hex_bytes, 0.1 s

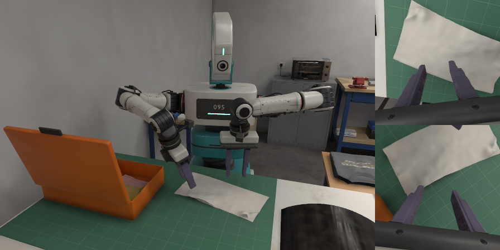R -6 516 847, 30 93 21, 43 7 -90, 58. L 175 522 896, 0 100 9, -100 -1 2, 48. Base. Camera 629, 0 34 94, 100 1 0

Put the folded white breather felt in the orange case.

81B83D80E8318017428C179F82482F7FD83D8B29FC800800800
